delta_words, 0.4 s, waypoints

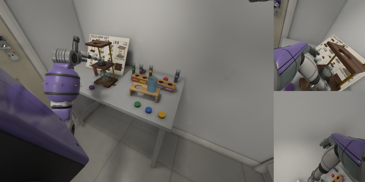R 148 -34 221, -37 14 92, 91 -15 39, 96, tips 15 -12 123, 21 106 124, 4 106 125, -13 107 122. L -271 229 610, 49 47 73, 83 1 -56, 96, tips 15 10 123, 23 -104 125, 6 -105 125, -10 -40 66. Base. Camera 450, 0 63 78, 100 0 0

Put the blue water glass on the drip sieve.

R right 0 L right 78 down 6 near 38 tipnear 1 cw 7 tipleft 1 close 17t500488502i500509500m500510500r500499499
